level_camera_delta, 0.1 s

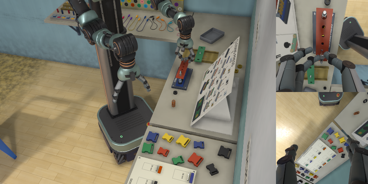R -87 780 839, 0 100 0, 90 0 44, 126, tips 0 -75 146, 12 74 147, -12 74 147. L 195 974 1312, 1 100 3, -95 0 33, 18, tips 0 13 145, 12 -32 147, -12 -11 147. Base. Camera 1102, -5 68 73, 100 8 0

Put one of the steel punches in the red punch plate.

R500500500500500500500i500500500m500500500 L500506500500500500485t500495498i500500500m500508497 B500500500
